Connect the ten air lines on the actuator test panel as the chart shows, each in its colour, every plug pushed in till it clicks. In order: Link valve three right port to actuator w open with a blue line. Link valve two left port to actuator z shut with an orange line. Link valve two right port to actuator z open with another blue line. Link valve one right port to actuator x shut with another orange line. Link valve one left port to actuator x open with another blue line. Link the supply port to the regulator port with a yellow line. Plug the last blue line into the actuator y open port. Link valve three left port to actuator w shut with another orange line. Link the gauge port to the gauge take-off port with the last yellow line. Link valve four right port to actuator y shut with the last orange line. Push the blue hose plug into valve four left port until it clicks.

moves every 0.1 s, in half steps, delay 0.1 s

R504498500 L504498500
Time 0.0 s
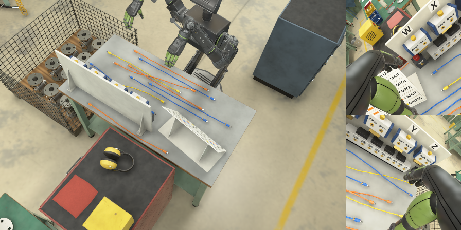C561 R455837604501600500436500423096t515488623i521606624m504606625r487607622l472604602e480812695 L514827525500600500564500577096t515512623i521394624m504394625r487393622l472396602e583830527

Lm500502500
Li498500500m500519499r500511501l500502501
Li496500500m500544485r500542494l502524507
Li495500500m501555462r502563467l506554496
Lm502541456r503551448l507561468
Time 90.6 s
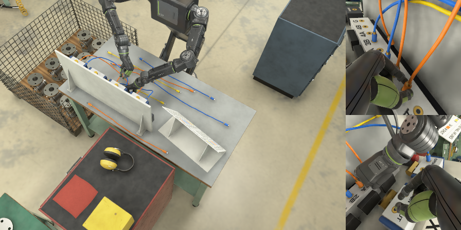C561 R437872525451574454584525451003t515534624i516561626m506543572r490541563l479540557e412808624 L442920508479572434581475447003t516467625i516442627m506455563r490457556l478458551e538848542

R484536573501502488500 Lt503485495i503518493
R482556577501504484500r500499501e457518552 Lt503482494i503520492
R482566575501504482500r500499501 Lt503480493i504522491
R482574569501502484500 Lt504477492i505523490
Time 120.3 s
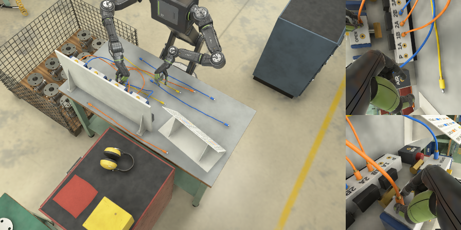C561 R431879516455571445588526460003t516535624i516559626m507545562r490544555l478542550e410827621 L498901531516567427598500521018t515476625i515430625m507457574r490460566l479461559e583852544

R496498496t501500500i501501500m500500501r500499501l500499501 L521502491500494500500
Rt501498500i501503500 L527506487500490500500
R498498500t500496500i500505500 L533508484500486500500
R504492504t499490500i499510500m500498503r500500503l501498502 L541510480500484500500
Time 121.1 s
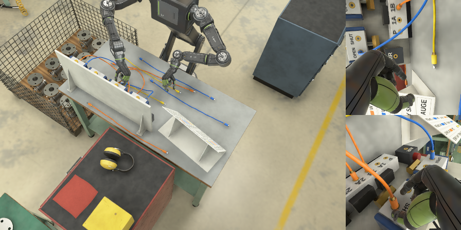C561 R433875516453570446587526458020t516522624i516570626m506543570r490542561l478540555e410825621 L514905523530567432592500540018t515476625i515430625m507457574r490460566l479461559e592852547

R543472514494530502500m500500502l500500502 L551512477500480500500
R547486521494534500500m500501502r500500502l500500502 L550512475500480500500
R547496525494536500500 L550510475500480498500
R545506527492538500500l500500502 L550508475500480498500e516488507
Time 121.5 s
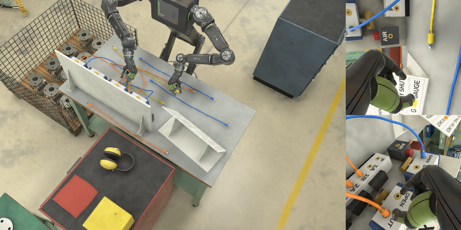C561 R442871519442568456575525439017t515524624i516570626m506543573r490541564l478539558e415815619 L525908518539567437585500553018t515476625i515430625m507457574r490460566l479461559e598851550

R541512526492538500500r500499501e533490476 L547510477500480500500
R538520528492538500500e536500472 L550510475498480500500
R538522528492538500500r500499501e538506470 L552510475500480500500
R536526528492536500500e540514468 L550508475500480500500
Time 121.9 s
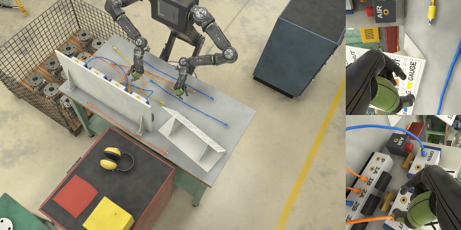C561 R451875525431566470555521419017t515524624i516570626m506544574r490540565l478539560e421813614 L537911512549567444576500565018t515476625i515430625m507457574r490460566l479461559e602849552

R532528530492536500500e544512468 L550508475500480500500
R526532530492536500500e542520470 L549508477500480500500
R526532530492536500500e538536470 L550506475498480500500
R524534529494538500500e536554470 L550508475498482500500
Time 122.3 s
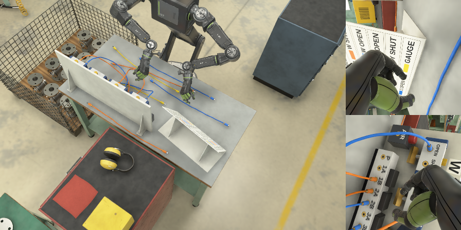C561 R457882531425565485532515406017t515524624i516570626m506544574r490540566l478539560e430815608 L548913507556567452565500576018t515476625i515430625m507457574r490460566l479461559e606848555

R522532529494538500500e532564474 L552508475500482498500
R518534531492536502500e531564478 L552508475500484498500
R516536531492536502500e535564480 L550506475500488500500
R514536531494536502500e533566484 L551508477500492500500e511496511
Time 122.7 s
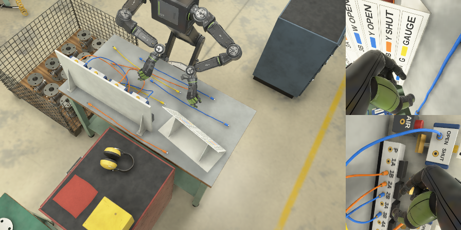C561 R461889538424565503505510401017t515524624i516570626m506544574r490540566l478539560e436828603 L559915501562567459555500583018t515476625i515430625m507457574r490460566l479461559e609847556

R514536533494536502500e533570490 L551508477
R508536533492536502500e530566494 L551506477
R502538532492536500500e528566498 L549506477
R496540532494536500500e524568503 L543510478
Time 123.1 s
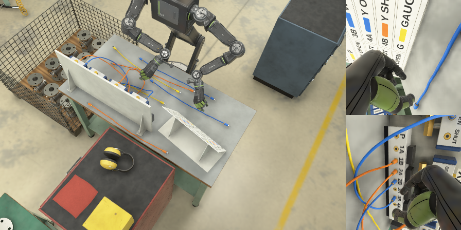C561 R464898545427565520478505403017t515524624i516570626m506544574r490540566l478539560e442842601 L571918495563567461553500585018t515476625i515430625m507457574r490460566l479461559e613844560

R492536532494536502500e524560505 L537508480
R486538529494532502500 L529510486
R483532523494528500500e512524503 L523508491
R483520515496520500500e506506500 L514504495
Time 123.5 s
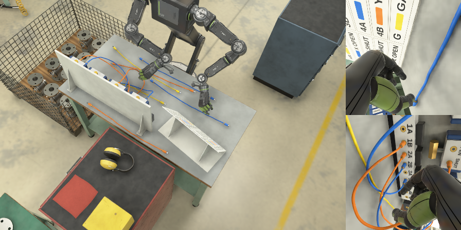C561 R462906552434566535454501411017t515524624i516570626m506544574r490540566l478539560e446854602 L578920491563567461553500585018t515476625i515430625m507457574r490460566l479461559e616843562

R489512511498510500500 L506502498
R494504506
hold
hold
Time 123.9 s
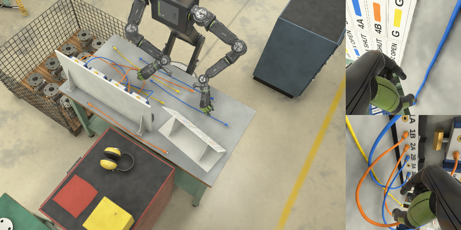C561 R460909553437567539448500415017t515524624i516570626m506544574r490540566l478539560e446856602 L580921491563567461553500585018t515476625i515430625m507457574r490460566l479461559e616843562

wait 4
L498496504
hold
hold
hold
B500503500
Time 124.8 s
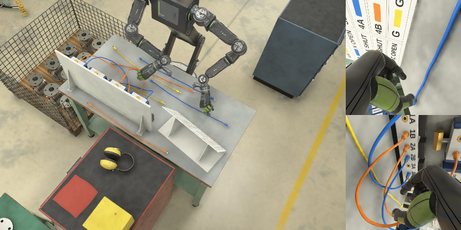C561 R460909553437567539448500415017t515524624i516570626m506544574r490540566l478539560e446856602 L580921491563567460553500585018t515476625i515430625m507457574r490460566l479461559e616843562

B500512500
R502498502 B500524500
B500535500
B500543500
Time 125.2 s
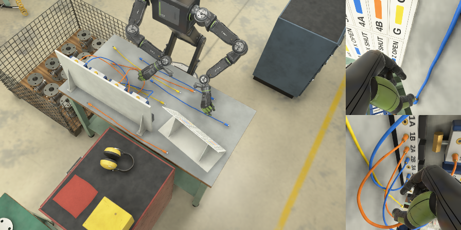C561 R463909551437567539448500415017t515524624i516570626m506544574r490540566l478539560e450856600 L583920489563566460553500585018t515476625i515430625m507457574r490460566l479461559e620843560

B500546500
B501545500
B501539500
B500530500
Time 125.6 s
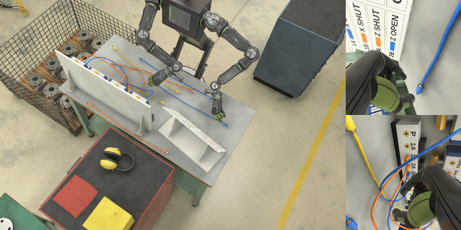C561 R481909540436566539448500415017t515524624i516570626m506544574r490540566l478539560e466856589 L601922477563567461553500585018t515476625i515430625m507457574r490460566l479461559e636843550

B500517500
hold
hold
hold
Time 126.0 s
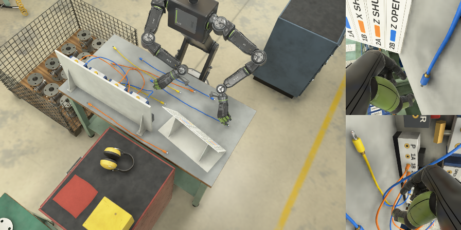C561 R488909535436567539448500415017t515524624i516570626m506544574r490540566l478539560e472856585 L607921473563567461553500585018t515476625i515430625m507457574r490460566l479461559e643843545

hold
hold
hold
hold
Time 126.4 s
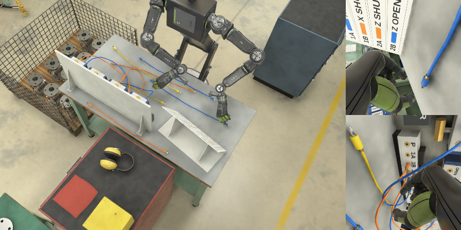C561 R487909536437567539448500415017t515524624i516570626m506544574r490540566l478539560e473856585 L606921473563567460553500585018t515476625i515430625m507457574r490460566l479461559e643843545

hold
hold
hold
R498502508
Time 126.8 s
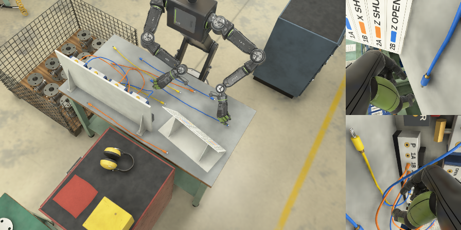C561 R487909536437567539448500415017t515524624i516570626m506544574r490540566l478539560e473856585 L607921473563567460553500585018t515476625i515430625m507457574r490460566l479461559e643843545

R495506514500502500500e498496500
R488516531500504500500e490490499
R481526547500508500500e480486503
R476538563500512500500e476494507
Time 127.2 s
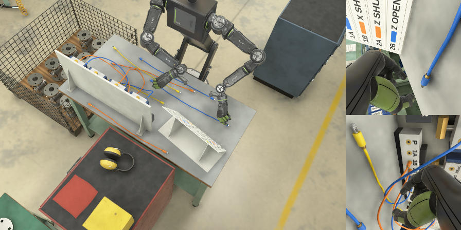C561 R486911539437567540447500415017t515524624i516570626m506544574r490540566l478539560e471855585 L607921473563567460553500585018t515476625i515430625m507457574r490460566l479461559e643843545

R476546573498514500500e475496509
R480544569500514500500e484504507
R489536555500512500500e492508506
R496522536e498508504
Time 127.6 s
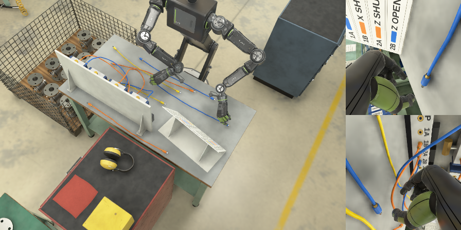C561 R481920553441567545439499420017t515524624i516570626m506544574r490540566l478539560e466854587 L606921473563567460553500585018t515476625i515430625m507457574r490460566l479461559e643843545

R499510520e500506502
R499504510500502500500e502502500
R500502504
hold
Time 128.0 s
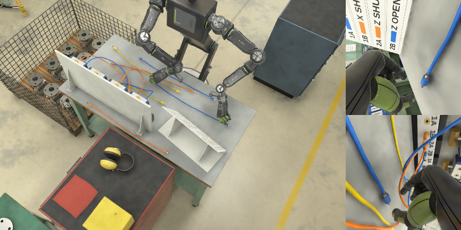C561 R481924558442567547437499422017t515524624i516570626m506544574r490540566l478539560e465855587 L607921473563567460553500585018t515476625i515430625m507457574r490460566l479461559e643843545

hold
R502506502 L496508504500498500500
R502514500500498500500e504516504 L494520506
R502520500e506526506 L492528506500496500500
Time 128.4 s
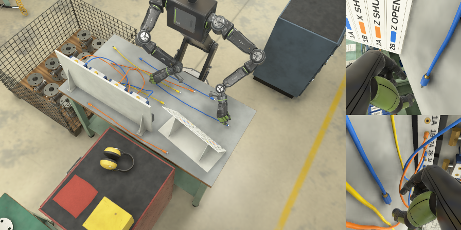C561 R481925557442567547437499423017t515524624i516570626m506544574r490540566l478539560e465856587 L606922473563567461553500585018t515476625i515430625m507457574r490460566l479461559e642844544

R500520502e504526508 L492530506
R500520502e504524508 L494528506
R498518502e506522506 L498524506
R500514502e504520506 L500518504
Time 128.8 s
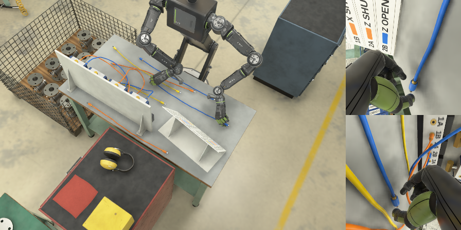C561 R481929557442567547437500422017t515524624i516570626m506544574r490540566l478539560e466861589 L605928474564567462551500586018t515476625i515430625m507457574r490460566l479461559e639847542

R500510504e502516506 L500510502
Re502510504 L498504502
hold
Ri499499499 Lt501499500
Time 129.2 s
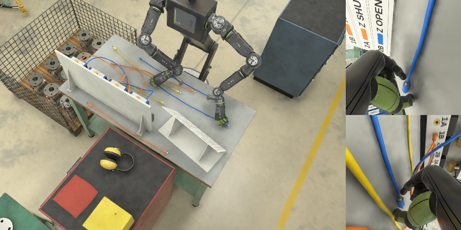C561 R481932557442567546437499422017t514525624i516570626m506544574r490540566l478539560e467864590 L605931474564567462551500586018t514476625i515431625m507457574r490460566l479461559e638848541

Rt501505500i499494499 Lt501494500i500505500
hold
Ri500496500 Lt501494500
Rt501505500i500496500 Lt501494500i501506500
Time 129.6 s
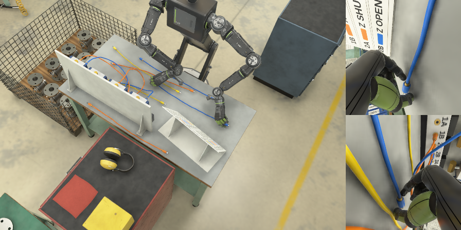C561 R481932557442567547437500422012t514528624i515566625m506544574r490540566l478539560e466864590 L605931474564567462551500586013t514473625i515433626m507457574r490460566l479461559e638849541

Lt501495500i501506500
Rt501504500i500496500 Lt501494500i501506500
R500500502t501505500i500495500 Lt501494500i501507500
Rt501505500i501495500 L502500504500498500500t500494499i501508499
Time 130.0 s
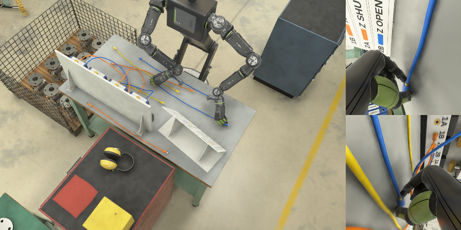C561 R481932557442567546437499422007t514532624i515563625m506544574r490540566l478539560e466864590 L605931474564567462551500586005t515467625i515437626m507457574r490460566l479461559e638849541

Rt501505500i501494500 Lt501498499i501505499
Rt501501499i501496499 Lt501494498i502508497m500500499
Rt501505498i501492497m500500499r500500499l501500499 Lt501490497i502512496m500500497r500500497l500499498
Rt502510497i502488496m500500497r500500497l501500497 Lt501487496i502514495l501500497
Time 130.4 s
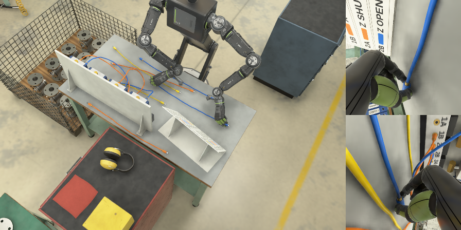C561 R481932557442567546437499422003t514534625i515562626m506544574r490540566l478539560e467864590 L605931474564567462551501586003t515465625i515439626m507457574r490460566l479461559e638849541

Rt502512496i502487496 Lm500500497r500500497l501499497
Ri502488496m500500497r500500497l501500497 Lm500500497r500500497l501499498
Rm500500497r500500497l501500497 Lm500500497l501500498
Rm500500497r500500497 Lm500500497r500500497l500500498
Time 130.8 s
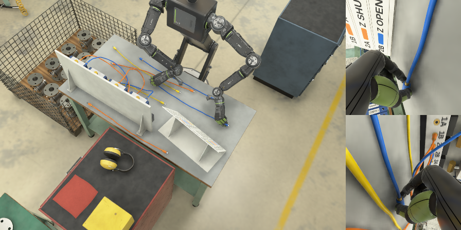C561 R481932557442567546437499422002t515535624i515560626m506544571r490540563l479539557e467864590 L605931474564567462551501586001t515464624i515439626m507457570r490459562l479460556e638849541

Rm500500497r500500497l500500498
Rt502513496i503485495m500500497r500500497l500500498 Lt502486495i503516495m500500497r500499497l500500498
R500496504t502518494i503480493m500500497l500500498 L500494504502502500500t503480492i504521492m500500497l500499498
R500490504500498498500t502519493i503480492m500500497r499501498l500501498 L496482502502504500500m500500497r500499498l500499498
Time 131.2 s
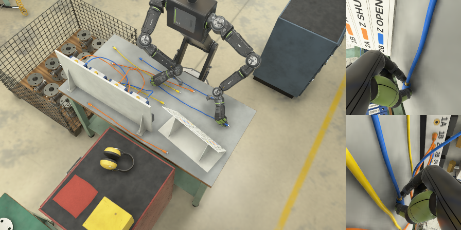C561 R481932557441567546437499422002t515536624i516560626m506544567r491539559l479539553e467864590 L605931474564567462551500586001t515464624i516439626m507456567r490459559l479460554e638849541

R500476502502494498500t502516495i503483494m500500497e494476492 L488460501500508500500i503522491m500500497r500499498l500499498
R500464504502490498500t502511497i502489497m500500497l500501499e489462489 L478436503500516498500t502487495i501516494m500499498
R498452504504486500500t501509497i501491497m500501498r500501499l500501499e484456491 L468416506502526496500t501492498i501511497l500499499
R496444506506480500500e478454495 L457404510504532496500m500499499r499499499
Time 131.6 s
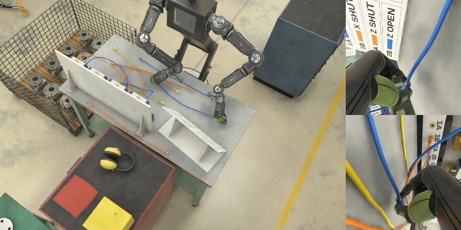C561 R481926557440567544442501419002t514535624i516560626m506544564r490540557l479541552e465860589 L601922474561567457559499581001t515464624i515440626m507456563r490458557l478459551e641845543

R496442506506476498500r500502499l500501499 L449402513504534496500
R494440506506474498500 L441404517502536496500t502489497
R492440504506474498500 L437410520504536496500
R492440504508474498500 L431414522504538496500
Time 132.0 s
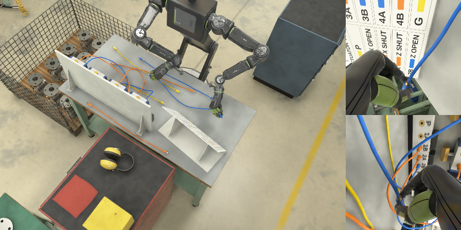C561 R480914558433565535458505410003t514535624i516560626m506545563r490542556l478542551e459850589 L589902476550566444577495563002t515465625i515440626m507455563r490457556l478458551e647839549

R490442505508474498500 L426420526504538498500t501488496i502512496
R488442505506474498500 L424424530504536496500t501486495i502515495
R486440505506474500500 L420428532502536496500t502484494i503516494
R486440505506474500500e471442518 L414434533502536496500t502486495i503514495e491498487
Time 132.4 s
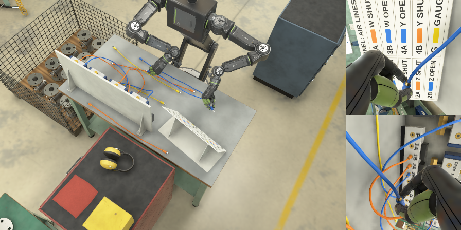C561 R477901558427564524477510403003t514535624i516560626m506545563r490542556l478542551e451839591 L573885481535567435591491540002t515464624i515440626m507455563r490457556l478458551e647836549

R484442503506474498500e471440524 L412440533504536496500t502484495i503516494e474496468
R482442501506476498500 L410448535504536496500t502482494i503518493e464492462
R482444503508476498500 L406450535504536496500t502484495i502516494
R480442503508474498500 L406456539504538496500t502482493i502518493
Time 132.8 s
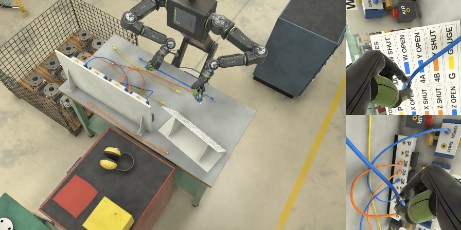C561 R474889557424564513496515401003t514535624i516560626m506545563r490542556l478542551e444827596 L553873487518568429598488513002t515464624i517440626m507455563r490457556l478458551e641835543

R478444501506474498500 L404464539504536496500t502484494i501516494
R478444501506474498500 L402468539504536498500t503482493i503518493
R476444499506474498500 L400476538504536498500t503484494i503516494
R474446497506474498500 L402482539502536496500t503482494i503518494
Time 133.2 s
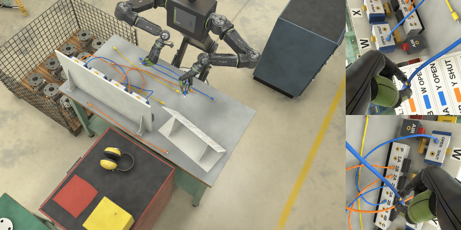C561 R469877556423564501515520403003t514535624i516560626m506545563r490542556l478542551e436817606 L531866494500570429598485485002t515464624i516440626m507455563r490457556l478458551e629835533

R474446495506474498500e467480558 L400488540504538496500t502484495i502516494e424482466
R472446492506474498500t502511497i502489496r500501500e467488560 L398494540504536498500t502482494i502518493e422482468
R470448492506474498500t502513496i502487495 L400502538502532498500t503480493i503520492
R469450488506474498500t502515495i502485494 L398510538502530498500t503479492i504521492
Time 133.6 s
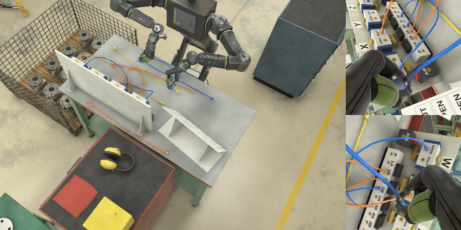C561 R464866554425565489534524409003t514535624i516559625m506545563r490543556l478542551e429812619 L508865502483573433590483460002t515464624i515440626m507455563r490457556l478458551e613832525

R469452484506474498500t503517494i503484494 L398520536502524498500i504520492
R467454482508474498500t503519493i503482493 L400526534502516498500
R467456480506474500500t503520493i503481493 L402536533502510500500e404514493
R467460476506472500500 L404544531e408514499
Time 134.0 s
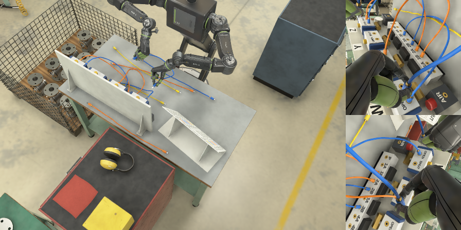C561 R457856549429567478551528419002t514535624i516559625m506545563r490543556l478542551e424809629 L486870509475574438582483446001t514464624i519440626m507455563r490457556l478458551e593834520

R466464470506472498500 L410554527e412524505
R466468466506474498500 L417564521
R468476462506474498500 L427574514t505480492i501521491
R470484458506474500500 L436584506
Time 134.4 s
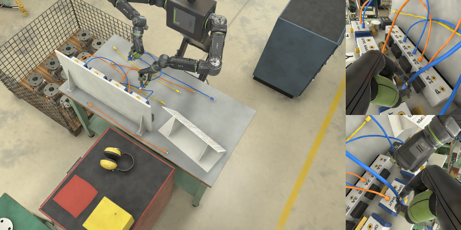C561 R450849542435569467567531432002t514536624i516559625m506545563r490543556l478542551e422810634 L466883514474574438582483445001t514464624i519440626m507455563r490457556l478458551e574839521

R474496456506474500500 L450592497
R481506455506474500500e505510474 L465594490
R488512461504478500500 L481586483
R496514472504484500500 L493570482
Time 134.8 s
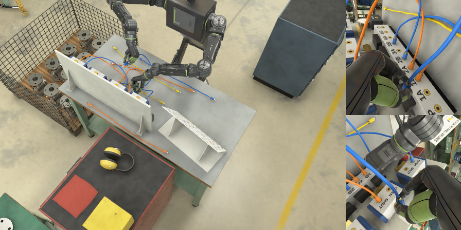C561 R444850532442571459578533447002t514536624i516559626m506545563r490543556l478542551e423812631 L456903513474575439582483445001t515464624i518440626m507455563r490457556l478458551e562849525

R501514482t502516495i503483494 L501546486
R502508492500496500500t502510497i502489496m500500499 L502522494t505482494i500518493
R502502498t501508498i501491497 L504506498t505488497i499512496
Lt504490497i500509497
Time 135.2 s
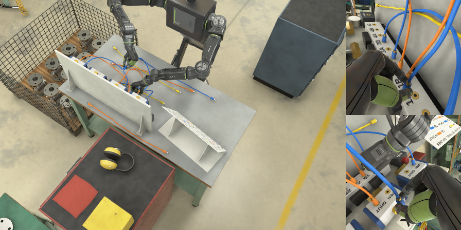C561 R444852528445571456581534453002t514535624i516560626m507545563r490543556l478542551e423814628 L455912510474574438582483445002t517465625i516441626m507455562r490457556l478458551e559855528

Lt501489496
Lt499489496
Lt498490497
hold
